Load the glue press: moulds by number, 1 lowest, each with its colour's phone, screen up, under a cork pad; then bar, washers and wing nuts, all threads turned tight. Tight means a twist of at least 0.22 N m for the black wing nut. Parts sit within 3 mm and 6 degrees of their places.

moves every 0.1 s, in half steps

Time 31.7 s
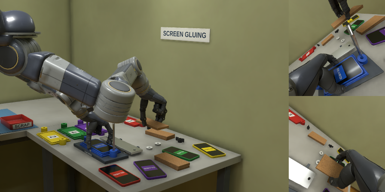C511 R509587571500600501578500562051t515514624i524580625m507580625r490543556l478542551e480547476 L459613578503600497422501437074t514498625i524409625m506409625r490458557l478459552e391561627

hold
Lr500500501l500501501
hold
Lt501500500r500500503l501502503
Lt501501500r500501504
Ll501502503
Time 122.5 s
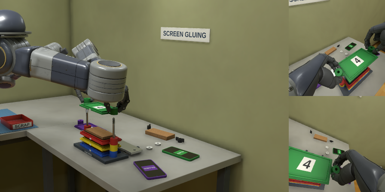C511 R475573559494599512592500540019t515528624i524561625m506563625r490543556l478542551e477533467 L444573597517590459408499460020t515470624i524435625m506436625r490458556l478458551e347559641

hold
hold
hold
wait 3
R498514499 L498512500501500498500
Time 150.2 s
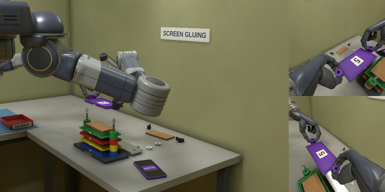C511 R475574589463591515538500592019t515530624i523564625m506565625r490543556l478542550e504545484 L445575627516590460408500462020t515471624i524436626m506437625r490457556l478458551e335548636

R504452396e486486407 L506454398498502499500
R499460395498500500500e478490400 L502462397
R496472398e467498405 L498474400
R494484405e458504411 L498484406
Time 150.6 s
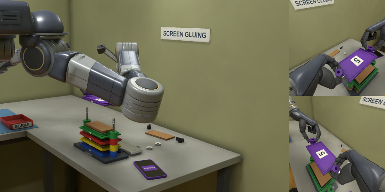C511 R475567567463592515539501592019t515530624i523564625m506565626r490543556l478542550e499543463 L445568605517590459407500462020t515471624i524436626m506437625r490457556l478458551e339544639

R493502428 L497502429
R495516454 L497518453
R495526479 L497528478
R497528495 L498530492e496512493
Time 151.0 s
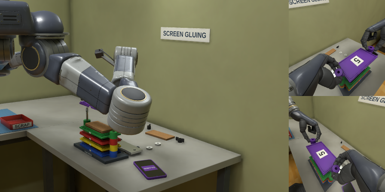C511 R475571558463592514538501592019t515530624i523564625m506565625r490543556l478542550e491547452 L445572597517589458407500462020t515471624i524436626m506437625r490457556l478458551e342546640

R498520499 L500520498t503483495i498511496
hold
hold
hold
L498498500
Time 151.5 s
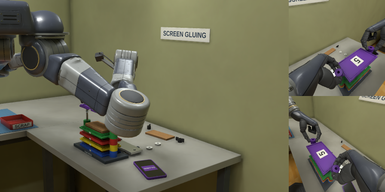C511 R475573558462592514538501592019t515530624i523564625m506565625r490543556l478542550e490548451 L445574597517589458407500462020t515471624i524436625m506437625r490457556l478458551e341547639

hold
hold
R498500500500502500500
hold
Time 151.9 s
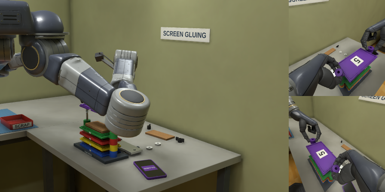C511 R475573558463592514539501592019t515530624i523564625m506565626r490543556l478542550e490548451 L445573597517589458407500462020t515471624i524436625m506437625r490457556l478458551e341547639

hold
R496510501502498501500 L498510500
R497524503 L496520501502500500500
R497532503 L496528499
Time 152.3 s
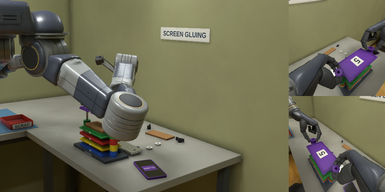C511 R474576559462591515538501593019t515530624i523564625m506565625r490543556l478542550e489551451 L444576597517590459407500462020t515471624i524436625m506437625r490457556l478458551e340548638

R498536500 L498534499
R498542500e486518495 L500544500500498500500
R498548500t502513496i500495499m500492497e485520496 L500550498t502487497i499508498m500504498
R498542499t501505499i500498500m500497499e485518496 L498542499t501496499i500503499m500501499
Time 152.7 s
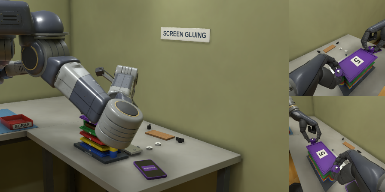C511 R474586559462591515538501593019t515530624i524564625m506565625r490543556l478542550e485555450 L444586597517590459408500462020t515471624i524436625m506437625r490457556l478458551e338554635

R498530499t500499500i500501500m500501500 L498530499t500501500i500499500m500499500
R498516500t500498500i500503500m500502500 L500516498t500502500i500498500m500498500
Rt500498500i500504500m500504500 Lt500503500i500496500m500496500
Rt500497500i500504500m500504500 Lt501503500i500496500m500496500
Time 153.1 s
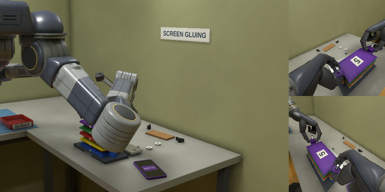C511 R474589559462591515538501592025t515527625i524567625m506568625r490543556l478542550e484557449 L444589597517590459408500462026t515474624i524433625m506434625r490457556l478458551e337556633

R500500498i500501500 L498500500
Rt500497500i500501500r500499502l500499501 Lt500502500m500498501r500501502l500501501
Ri500501500r500498506l501498505 Lt500501500r500502506l501502505
Rr500498504l500498504 Lm500499500r500502504l500502504
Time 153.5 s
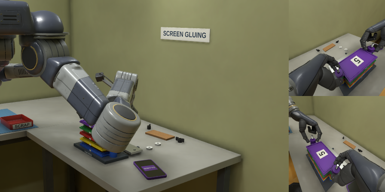C511 R474589559462591515538501592030t514524625i524568625m506570626r490542559l478540553e484557449 L444589597517590459408500462031t515476624i524431625m506431625r490458559l479460554e337556633

Rr500497504l501498506 Lr500502507l501502506
Rr500498504 Lm501499500
R498500499l501499504 L498500500r500501505l501500504
Ri500501501 Ll500500502
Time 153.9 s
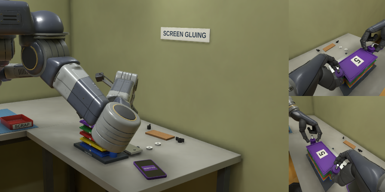C511 R474589559462591515538501592031t514524625i524569625m506570626r490539564l479539558e484557449 L444589598517590459408500462031t515476624i524431625m507430625r490460565l479461559e337555633

Rr500500502
Ri500501500 L498498499
Rr500501501
R500492500r500501501 L497488503
R505482497l500500501 L493472512
